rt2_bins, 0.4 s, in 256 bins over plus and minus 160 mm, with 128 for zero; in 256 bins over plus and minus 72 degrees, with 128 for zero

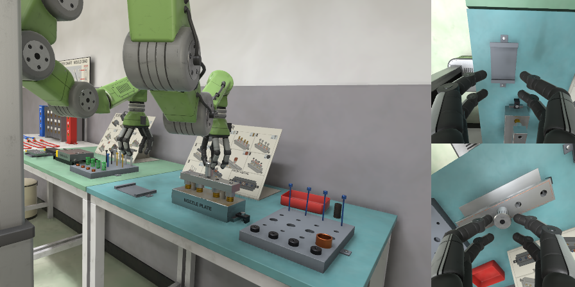R 511 17 126, 0 0 -100, 40 92 0, 34, tips 18 -25 147, 18 25 147, -18 25 147, -18 -25 146. L 433 336 128, 0 0 -100, 100 0 0, 54, tips 18 35 147, 18 -35 147, -18 -35 147, -18 35 146. Base. Camera -197 -546 299, 78 62 -12, 63 -78 6

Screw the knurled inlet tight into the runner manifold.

0 127 140 129 128 129 216 186 128 128 128 128 128 128 128 128 128 128 128 128 128 128 128 128 128 128 144 128 128 128 128 128 128 128 128 128 128 128 128 128 128 128
